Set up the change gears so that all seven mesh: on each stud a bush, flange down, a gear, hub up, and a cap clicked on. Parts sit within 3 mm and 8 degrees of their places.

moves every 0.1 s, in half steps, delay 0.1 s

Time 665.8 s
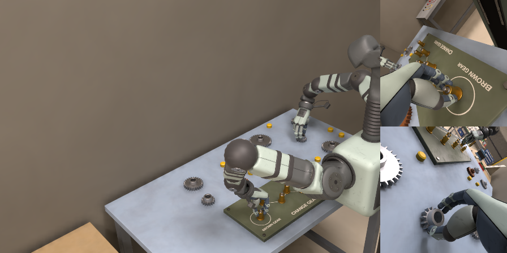C531 R608788706500600500440500420035t513515604i520563605m506563605r492534555e656709674 L545786577503600496417501445015t513476605i521448606m506448606r492465547e524684521

Rt500504500i500495500m500495500 L496470504t500505500i500495500m500495500
R504500498500498500500t500504500i500495500m500495500 L484466515500496500500t500508500i499490499m500492500r500501504
Ri500498499m500499499 L464476535501492501500t500509500i499489499m500490500
R501500499500498500500t501511498i499496499m499496499r500500498 L448488552501490501500t500510499i499489499m500489500r500501505
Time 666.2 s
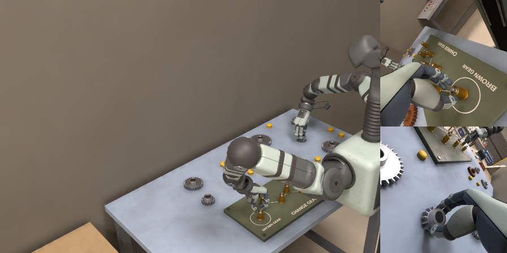C531 R608789706500600500441500419028t513518605i520558606m506558605r492534555e656710675 L543780578503600496417501444024t513480605i521444606m506443605r492465548e526681520

R500500500500498500500t502518495i499493498m499494497 L434496565500488500500i499492500r500501505
R501498499500496500500t502519494i499492498m499492497r500500497 L428498572501484501500
R501490499t501519495i499490498m500490497 L423502574501484501500i500498500
R500480494i499489497r500500498 L425502572501484501500
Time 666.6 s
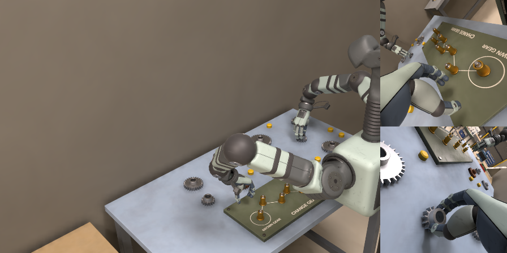C531 R608789707500600500442500418025t513520604i520558605m505558605r492534553e656710674 L529779591503600497423500437044t513489604i520432606m506433606r492467554e523683528

R499470483r500500498 L425502572503484503500
R497466468t501516496i499492498m500492497r500500498 L426502574503484503500
R491464447t501514496i499493498m500493497r500500498 L426502574503484503500
R488468430499502501500t502516496m500492497r500500498 L425502572501484501500
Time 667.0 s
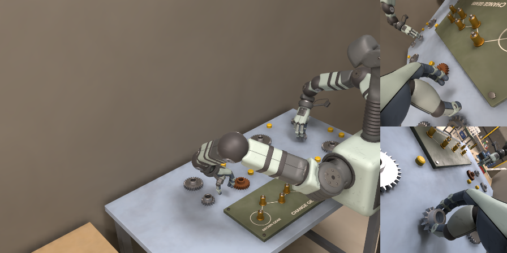C531 R607785703500600500443500418025t512519604i521557605m505557605r492534551e658705674 L513780606502600498430500428045t513490604i520432605m506432606r492467555e519689540

R484474413t502518495i498491498m499491497r500500498e539472495 L425502572503486503500
R480478402t502519495r500501498e539480495 L427504569503486503500r500500501
R480480393e534484495 L436504563503486503500
R478482389m500491497 L444506554500486503500
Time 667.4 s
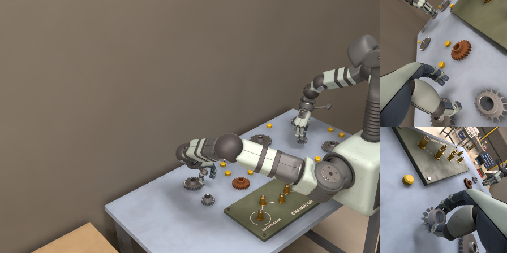C531 R604780687500600500442500419025t513519604i520557605m505557605r492534549e667698672 L497781622501600499438500422045t513490604i520432605m506432606r492467555e518699553

R478484389500502500500 L453508544500490503500
R478484389r500501499 L464510535501492501500
R480484391 L477510523501494501500
R478484389 L489510512501496501500
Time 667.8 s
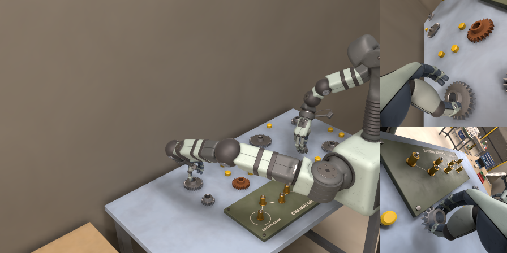C531 R600777664500600501441501419025t513520604i520557606m505557605r492535548e672695671 L486783632501600499444500417045t513490604i520432605m506432606r492467556e518711564

R478484389 L496506502
R480484391e476498500 L500502500
R480484391499502501500
R481486395
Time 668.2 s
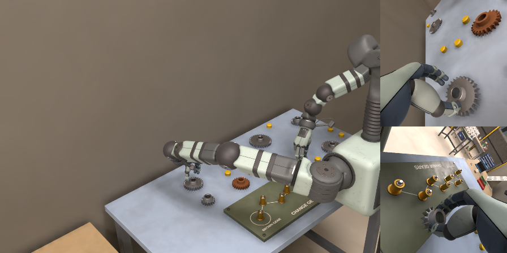C531 R595774641500600501441501419025t513520604i520557606m505557605r492536547e669693671 L484784633500600500446500416045t513490604i520432605m506432606r492467556e519715566

R482490403 L503496497
R485494414499500499500
R488498430
R491504444
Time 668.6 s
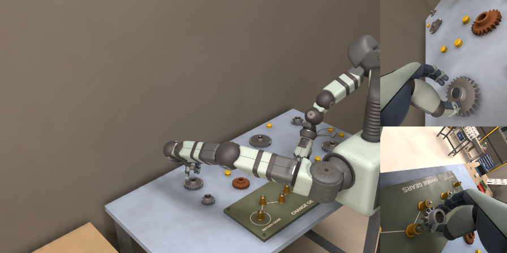C531 R591772621500600500441500420025t513520604i520557606m505557605r492536547e659691669 L484784634500600500446500416045t513490604i520432605m506432606r492467556e519715566

R496508462
R499510477
hold
R503502497
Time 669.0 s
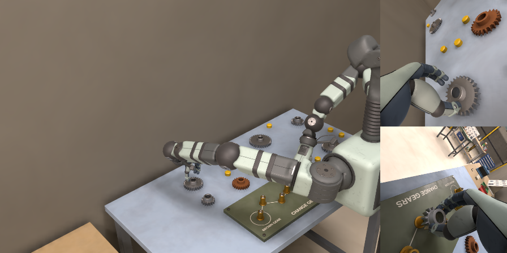C531 R590774612501600500440500420025t513520604i520557606m505557605r492536547e653691668 L484784633500600500446500416045t513490604i520432605m506432606r492467556e519715566

hold
hold
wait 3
L504496498
hold
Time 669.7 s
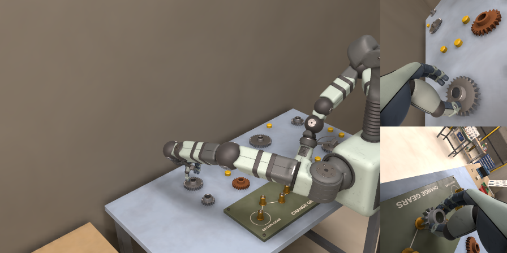C531 R590774612500600500441500420025t513520604i520557606m505557605r492536547e652691668 L484784633500600500446500416045t513490604i520432605m506432606r492467556e519715566

hold
hold
R501502499
R500508497
R501512499
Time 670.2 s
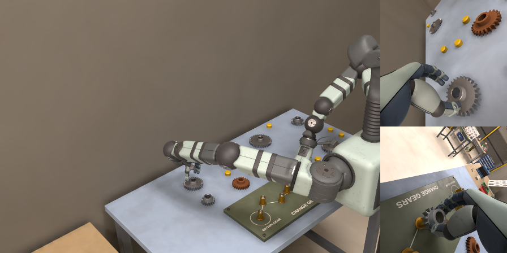C531 R590775612500600500441500420025t513520604i520557606m505557605r492536547e652691668 L484784633500600500446500416045t513490604i520432605m506432606r492467556e519715566

R501514499
R501514499
R503514500
R503512500
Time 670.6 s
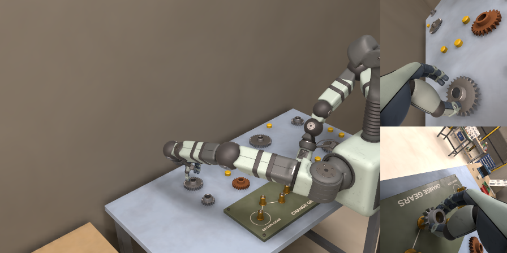C531 R589778612500600500441500420025t513520604i520557606m505557605r492536547e650693668 L484784634500600500446500416045t513490604i520432605m506432606r492467556e519715566

R503508497
R501504499
hold
R503498500
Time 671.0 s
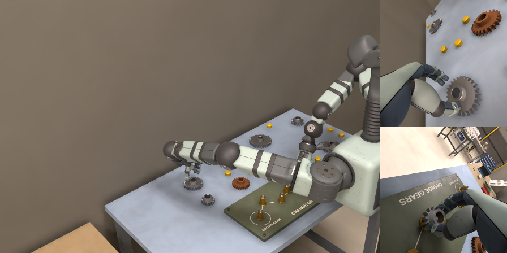C531 R589780612500600500441500420025t513520604i520557606m505557605r492536547e649694669 L484784633500600500446500416045t513490604i520432605m506432606r492467556e519715566

hold
hold
Rt501519495r500501500
R501500499
R501504499
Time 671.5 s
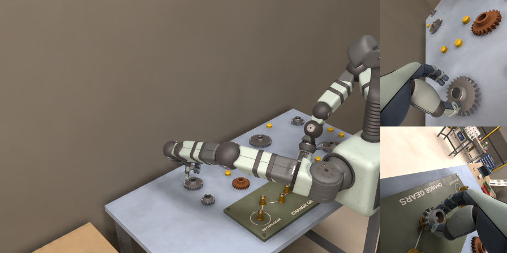C531 R590780612500600500441500420025t512520604i520557606m505557605r492536547e650694669 L484784633500600500446500416045t513490604i520432605m506432606r492467556e519715566

R503510500
R503516500
R503518500
R504516498
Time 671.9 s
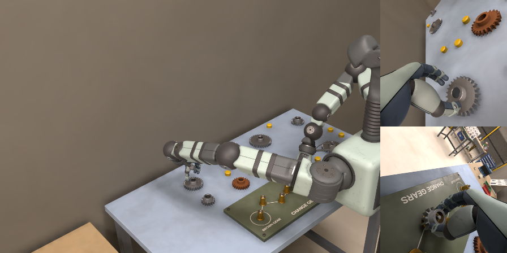C531 R589783612500600500441500420025t512520604i520557606m505557605r492537547e649696669 L484784633500600500446500416045t513490604i520432605m506432606r492467556e519715566

R504510498
R501504499
R501500499e502510504
hold
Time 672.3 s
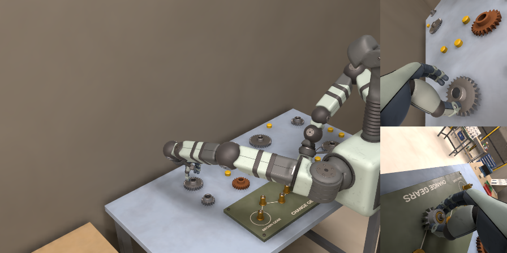C531 R589785612500600500441500420025t512520604i520557606m505557605r492537547e648698669 L484784633500600500446500416045t513490604i520432605m506432606r492467556e519715566

hold
hold
Rt501510498i499495499m500495498 L505514497t500496501i500503500m500504500
Rt500501500i500499500m500499500 L505528497t500494501i500505500m500506500
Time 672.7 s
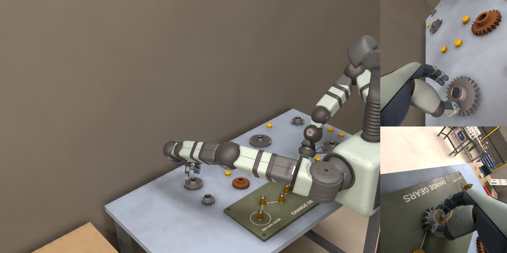C531 R590785612500600500441500420025t512520604i520557606m505557605r492537547e648699670 L484784634500600500446500416045t513490604i520432605m506432606r492467556e519715566

R503498500t500499500i500501500m500501500 L504530498t500495500i500505500
R503494500 L503520500t500495500i500505500m500506500
R503486500t500500499i500501500m500501500 L504512498t500495500i500505500m500506500
R503476500t500499500i500501500m500501500 Lt500496500i500505500m500506500
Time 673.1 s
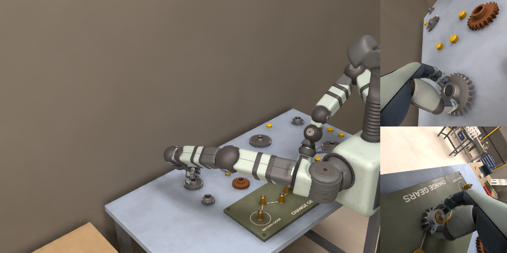C531 R590784612500600500441500420029t512517605i520558606m505559606r492537547e648698670 L484790633500600500446500416032t513484605i520438605m506439606r492467556e519719567

R509464508t500496500i500505500m500505500 L504500498t500496500i500505500m500501500
R517458520t500492500i500509499m500508499r500499504 L503500497500502500500t500500499i500505500
R532466545t501494500m500508500 Lt500499500i500501500m500502500
R546480568m500505500r500499504 L504500498500502500500t500490498i499505499m499507498r500500499
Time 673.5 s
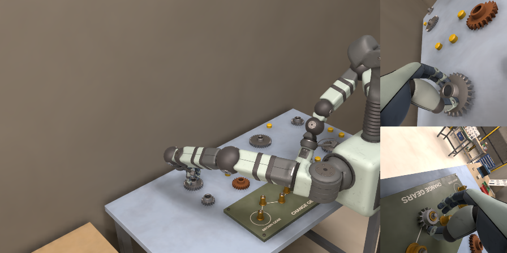C531 R592777615500600500441500420039t512513604i520565605m505565605r492536549e653694669 L484791633500600500445500417028t513482605i520442606m506441606r492467556e519720567

R559492585i500502500r500499504 L504500498500502500500t501480495i499509497m499512496r500500497
R562498593r500499504 Lt502473491i498513496m499514494
R563504594e591518501 L503500497500502500500
R563506594r500499502 L503498497500504500500t502474491i498513496m500514495r500500498
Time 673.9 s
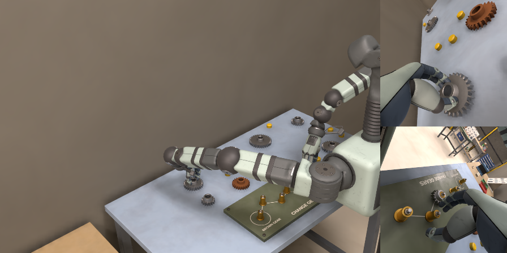C531 R603775633500600500441500420045t513511604i520568605m505568605r492535554e672694671 L484791634501600500444500417024t513480604i520443605m505443605r492467553e520721568

R563508594 L503490497r500500498
R563508594 L505480497r500500498
R565508593503502500500 L512466495501502501500
R565506593 L524456492501506501500r500500498
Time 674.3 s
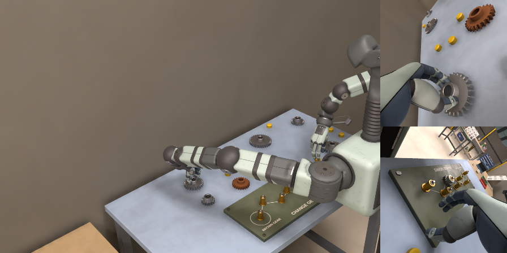C531 R616777653500600499440499420045t513510604i520568605m505568605r492534555e688697669 L484789633501600500443500418024t513480604i520443605m505443606r492467551e520720568

R566508591 L545452486501508501500
R564508590e507504498 L564456482500510500500
R557510583e495504503 L584466476500512500500r500499498
R549512574e486500506 L595474472500512500500e503436460
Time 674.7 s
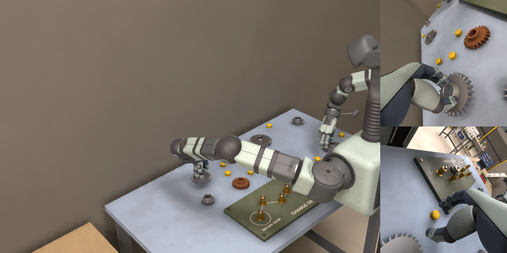C531 R629779673499600500440500420045t513510604i520568605m505568605r492534555e695698667 L494781631500600500438500422024t513480604i520443605m505443606r492466549e519706562

R541512559e481498507 L603480472500512500500
R532512545e479500508 L606484471500514500500
R521512530e482504508 L607486470500514500500r500499499
R514512518 L607486470500514500500
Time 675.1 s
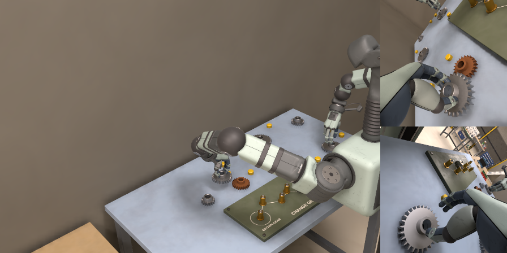C531 R636782685500600500440500420045t513510604i520568605m505568605r492534555e693698668 L516778626500600500431500428024t513480604i520443605m505443606r492465548e520693554

R507508507 L606486469499514499500
R503502500 L606486469499514499500
L607486470500514500500
L606488471500514500500
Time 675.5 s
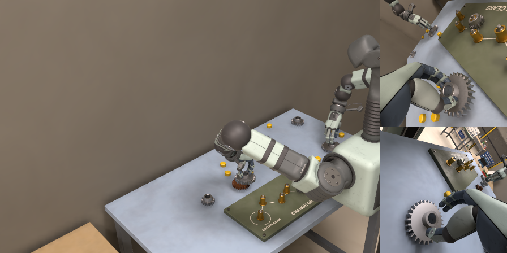C531 R637783687500600500440500420045t513510604i520568605m505568605r492534555e692699669 L538776621500600500424500435024t513480604i520443605m505443606r492465547e523685550

L603488472500514500500
L600488472500514497500
L591490474500512497500
L579492477500510500500
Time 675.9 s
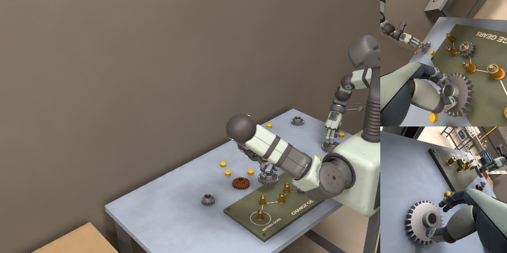C531 R637783687500600500440500420045t513510604i520568605m505568605r492534555e692699669 L560774616500600500418500443024t513480604i520443605m505443606r492465547e527680550

L564494479500508500500
L553496483500508500500
L536500487500506500500
L524502492501504499500e498508511
